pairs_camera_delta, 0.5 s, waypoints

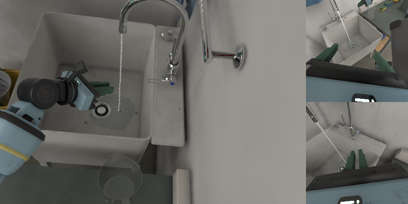R -131 -40 799, 64 -9 77, 65 60 -46, 12. L -556 -405 811, 63 70 35, -68 71 -19, 110. Camera 1702, 12 -53 -84

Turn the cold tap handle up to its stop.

R: position x=+49 y=-32 z=+92 rotation rx=+6.2 ry=+7.7 rz=+18.3 grip=-12 | L: position x=+0 y=+0 z=+0
